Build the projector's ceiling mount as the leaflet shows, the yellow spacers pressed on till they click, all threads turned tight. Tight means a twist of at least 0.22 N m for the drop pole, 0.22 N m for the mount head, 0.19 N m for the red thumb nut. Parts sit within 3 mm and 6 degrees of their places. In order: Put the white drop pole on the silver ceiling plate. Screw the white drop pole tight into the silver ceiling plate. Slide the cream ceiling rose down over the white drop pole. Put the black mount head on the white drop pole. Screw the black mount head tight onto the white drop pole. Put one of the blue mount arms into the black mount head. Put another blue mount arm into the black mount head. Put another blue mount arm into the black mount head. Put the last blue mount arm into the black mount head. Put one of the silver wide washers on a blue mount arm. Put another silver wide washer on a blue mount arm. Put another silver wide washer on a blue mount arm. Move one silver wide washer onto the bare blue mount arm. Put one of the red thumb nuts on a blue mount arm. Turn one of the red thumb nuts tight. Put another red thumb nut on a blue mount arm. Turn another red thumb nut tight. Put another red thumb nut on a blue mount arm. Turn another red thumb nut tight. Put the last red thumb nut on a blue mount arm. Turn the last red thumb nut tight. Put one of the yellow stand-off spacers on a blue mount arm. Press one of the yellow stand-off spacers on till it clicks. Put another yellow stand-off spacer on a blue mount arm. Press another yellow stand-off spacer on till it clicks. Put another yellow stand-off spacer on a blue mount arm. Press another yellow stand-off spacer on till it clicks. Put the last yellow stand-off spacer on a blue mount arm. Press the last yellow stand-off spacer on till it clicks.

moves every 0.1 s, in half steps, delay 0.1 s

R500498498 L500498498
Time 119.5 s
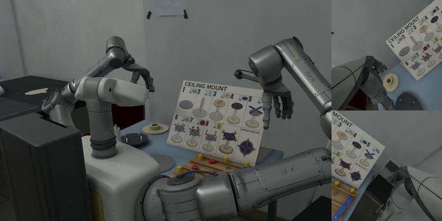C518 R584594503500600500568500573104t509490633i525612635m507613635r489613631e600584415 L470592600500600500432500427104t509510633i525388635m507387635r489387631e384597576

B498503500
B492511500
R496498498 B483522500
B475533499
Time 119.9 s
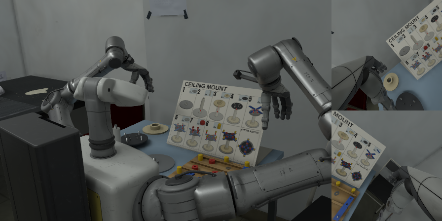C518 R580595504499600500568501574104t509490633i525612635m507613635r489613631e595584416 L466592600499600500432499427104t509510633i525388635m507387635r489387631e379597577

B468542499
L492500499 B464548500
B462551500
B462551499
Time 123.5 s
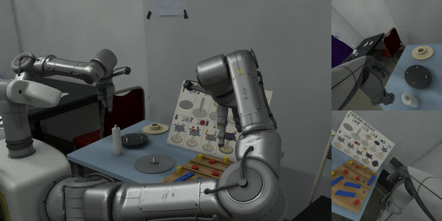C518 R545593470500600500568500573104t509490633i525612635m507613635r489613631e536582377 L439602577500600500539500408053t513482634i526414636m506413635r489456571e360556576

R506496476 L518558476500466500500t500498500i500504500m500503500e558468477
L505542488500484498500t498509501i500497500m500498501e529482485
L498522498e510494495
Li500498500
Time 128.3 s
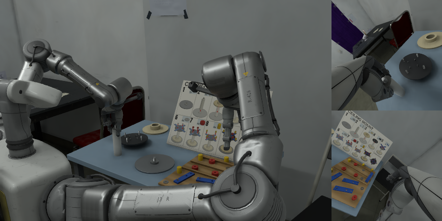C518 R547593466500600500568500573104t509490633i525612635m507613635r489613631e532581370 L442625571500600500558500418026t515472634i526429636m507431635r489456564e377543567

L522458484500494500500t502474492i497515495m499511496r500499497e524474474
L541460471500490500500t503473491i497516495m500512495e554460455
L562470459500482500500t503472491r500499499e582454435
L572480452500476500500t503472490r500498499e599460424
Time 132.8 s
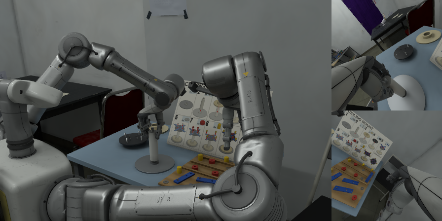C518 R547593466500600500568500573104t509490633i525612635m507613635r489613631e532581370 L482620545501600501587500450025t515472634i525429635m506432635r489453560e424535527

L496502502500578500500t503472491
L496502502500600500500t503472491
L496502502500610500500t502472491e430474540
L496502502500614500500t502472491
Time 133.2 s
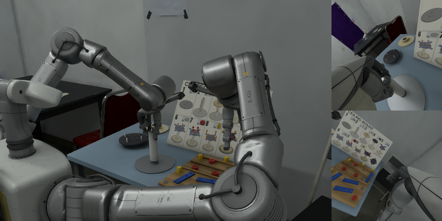C518 R547593466500600500568500573104t509490633i525612635m507613635r489613631e532581370 L482620546501600501553500415025t515472634i525429635m506432635r489453560e416530531

L496500502500616500500t502472491
L498502502498616498500t502472491e406512584
L498502502498616498500t502472491
L498500500498614500500t502472491
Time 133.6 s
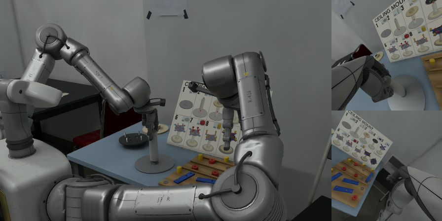C518 R547593466500600500568500573104t509490633i525612635m507613635r489613631e532581370 L482621546501600500474500403025t515472634i525429635m506432635r489453560e398528544

L498502500498614500500t502472491e414550587
L498502500498616498500t502473491
L498502500498608498500t502473491e441542553
L498502500498596498500t502473491
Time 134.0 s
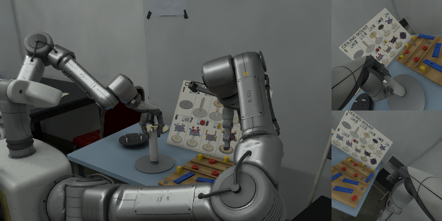C518 R547593466500600500568500573104t509490633i525612635m507613635r489613631e532581370 L483621547500600499408499461025t515471634i525429636m506431635r489453560e377539563

L498500498498588500500t502473491e485544539
L500502498498586500500t502473491e496584566
L500502498498588500500t502473491e511622583
L498500498498592500500t502472491e529642581
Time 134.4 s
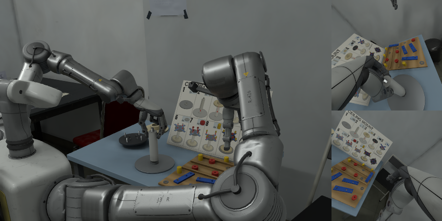C518 R547593466500600500568500573104t509490633i525612635m507613635r489613631e532581370 L483621547499600500401499516025t515472634i525429635m506432635r489453560e375547570

L498502498498602502500t501473491
L496502498498612502500t501473491
L496500496498616502500t501473491
L496500496498616502500t501473491e609562492
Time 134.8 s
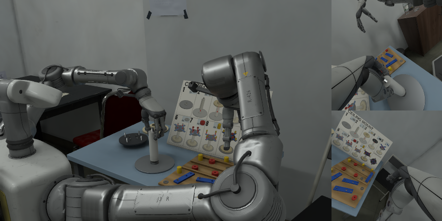C518 R547593466500600500568500573104t509490633i525612635m507613635r489613631e532581370 L483621546499600501436499577025t515471634i525429635m506432635r489453560e384571582

L496500496498616502500t501473491
L494500495500610502500t501473491e610528463
L494500495500594502500t501473491e594506458
L494502497502568502500t500483496i499511497m500506498
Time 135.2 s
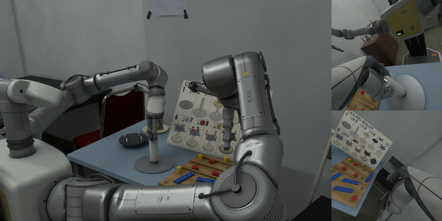C518 R547593466500600500568500573104t509490633i525612635m507613635r489613631e532581370 L484621546499600500512500599025t515471634i525429635m506432635r489453560e405581578

L494500497502536502500t500497500i500502500m500501500
L496498500t500500499i500499500m500499500
L496496500t500499500
L496496502500488500500t500499500i500499500m500499500
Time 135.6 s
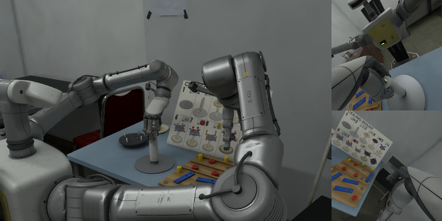C518 R547593466500600500568500573104t509490633i525612635m507613635r489613631e532581370 L483621545499600501543500591028t515474634i526428636m506431635r489453560e414581574

L498498502500460500500t500500499i500499500m500499500e473492514
L498500502500430500500t500503499i500496500m500496500
L498500502500404500500i500495500m500492500r500502504e417480533
L496500504500390500500t500502500m501494500r500501505
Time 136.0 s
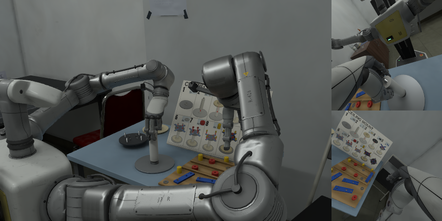C518 R547593466500600500568500573104t509490633i525612635m507613635r489613631e532581370 L483621546498600501518499598032t514475634i526426636m506428635r489453560e408580577

L496498504500382500500t500500501i500499500r500501506e392454521
L498498504500380498500t500499501r500501506
L498496502500382496500
L496496502498388496500t500499500r500502504e424418475
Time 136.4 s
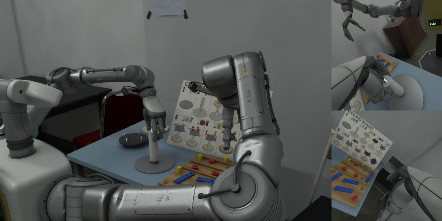C518 R547593466500600500568500573104t509490633i525612635m507613635r489613631e532581370 L483621547496600500441498581038t514477634i526423636m507422635r489455567e387570581

L494496499498396496500r500501502
L494496499500406496500e471404447
L496498500500408498500
L496498498500408498500
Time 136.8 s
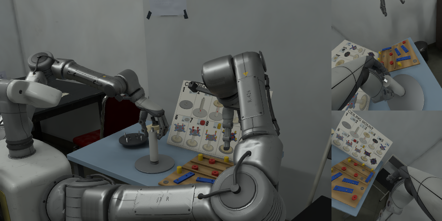C518 R547593466500600500568500573104t509490633i525612635m507613635r489613631e532581370 L483621547498600498401498512037t514476634i526423636m507422635r489457571e375549571

L496498498502404498500
L496498500502394500500e548456456
L496498500502388500500
L496498498502384500500e589448427
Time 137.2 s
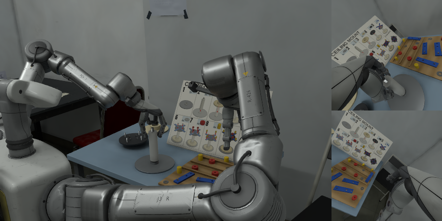C518 R547593466500600500568500573104t509490633i525612635m507613635r489613631e532581370 L483621547499600497412498453037t514476634i526423636m507422635r489457571e380542566

L496498498504382500500
L496498498504382502500e606462409
L496498498504382502500
L498498496504382502500e603486403
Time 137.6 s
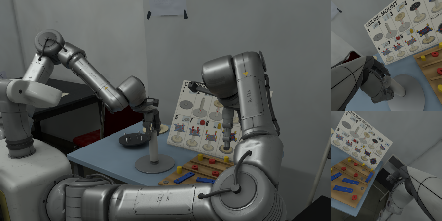C518 R547593466500600500568500573104t509490633i525612635m507613635r489613631e532581370 L482621547501600497475498403037t514476634i526423636m507422635r489457571e397533550

L498498496504388504500t500499500i500503500m500502500
L498496496502402504500i500506500m500505500
L498498498502426502500i500506500m500505500e560518461
L496500500502460502500i500506500m500505500
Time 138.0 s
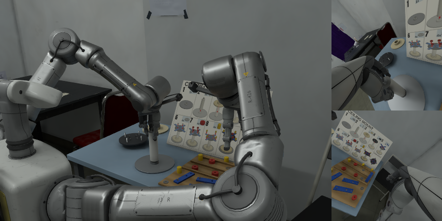C518 R547593466500600500568500573104t509490633i525612635m507613635r489613631e532581370 L483620546501600499551499414034t514476634i526426636m507425635r489457571e415532535

Li500506500m500505500
L496498498500498500500i500501500m500505500
Lm500505500
Lt501491498i499507498m500503498
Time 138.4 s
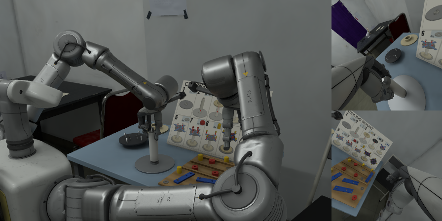C518 R547593466500600500568500573104t509490633i525612635m507613635r489613631e532581370 L482620546500600500565500424030t514476634i526430636m507431636r489457571e419533532

Lt502480495i498513496m499507496r500500497
L498500500500508500500t503471491i497517494m499512494
L498500500500536500500t503472492m499513495r500500497
L498502502500566500500t501481495i498513496m500508497r500500497
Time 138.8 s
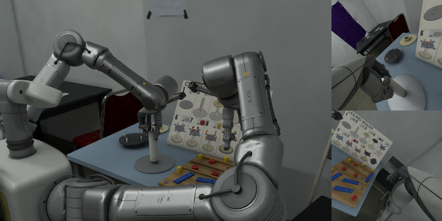C518 R547593466500600500568500573104t509490633i525612635m507613635r489613631e532581370 L482621546500600500562500421026t515473634i526431636m506432635r489456568e418533532

L498502502500594500500t501480495i498514496m500508497r500500497
L500502500498608500500t502477493i498515495m500509496r500499497e425490558
L500502500498616498500t502474492i498517495m500511496r500499497
L498502500498616498500t502472491i497518494m500512495r500499497
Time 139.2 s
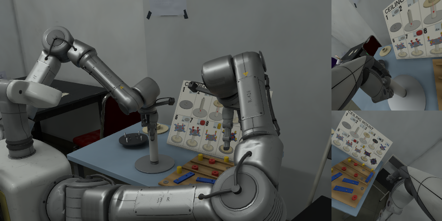C518 R547593466500600500568500573104t509490633i525612635m507613635r489613631e532581370 L483621546499600500499500400026t515473634i526431636m506432635r489456564e407530540

L498502498498618498500t502472491r500499497e404532590
L498502498498618500500t502473491
L498502496498618500500t502473491r500499498e413550581
L496502496498614498500t501473492r500499499
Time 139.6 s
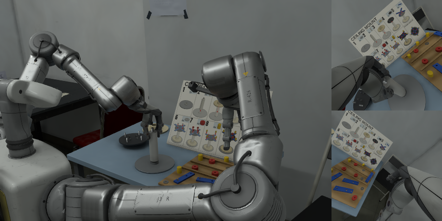C518 R547593466500600500568500573104t509490633i525612635m507613635r489613631e532581370 L483621546499600500425500434025t515472634i526430636m507432635r489455561e388535557

L496502496498604498500t501473492
L496502496498594498500t501473492
L496502496498590500500t501473492e485546537
L496502498498586500500t501473491e499584558
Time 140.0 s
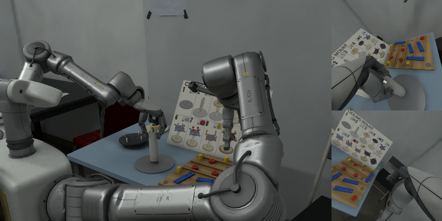C518 R547593466500600500568500573104t509490633i525612635m507613635r489613631e532581370 L483621546500600501400500500026t515473634i526430636m507432635r489454560e376544568

L496502498498588502500t501473491e516622574
L494502497498598502500t501473491i498518494e538640572
L494502497498610502500t501473491
L492502497498616502500t501473491
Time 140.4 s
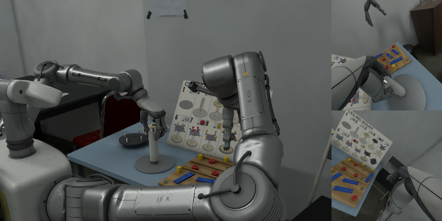C518 R547593466500600500568500573104t509490633i525612635m507613635r489613631e532581369 L484621546500600502428499570025t515472634i527430636m507432635r489454560e382570582

L492502497498618502500t501473492
L492502497498618502500t501473492e614554484
L492502499498616504500t501473491e615536468
L492502499500602504500t501473491e602514461
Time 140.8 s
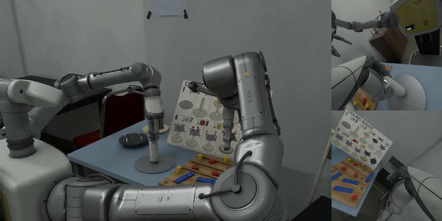C518 R547593466500600500568500573104t509490633i525612635m507613635r489613631e532581369 L483621546502600500493500600025t515473634i527431636m507432635r489454560e396580582

L492502501502584504500t500478494i497514496m500510496e582504461
L492500501502552502500t500491499i499505499m500504499e550500474
L494498501t500501500i500499500m500499500
L494496503
